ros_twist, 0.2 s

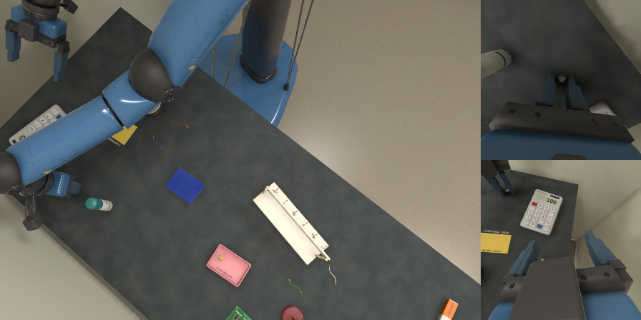R 530 -76 109, 69 21 -69, 48 -85 21, 94. L 658 169 12, 0 0 -100, 66 -75 0, 24. Base. Camera 392 502 832, -12 -15 -98, -78 63 0

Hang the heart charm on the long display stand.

right_twist: {linear: {x: 0.000, y: 0.000, z: 0.000}, angular: {x: 0.00, y: 0.00, z: 0.00}}
right_gripper: {position: 0.094}
left_twist: {linear: {x: 0.000, y: 0.000, z: 0.000}, angular: {x: 0.00, y: 0.00, z: 0.00}}
left_gripper: {position: 0.010}
cmd_vel: {linear: {x: 0.000, y: 0.000}, angular: {z: 0.00}}
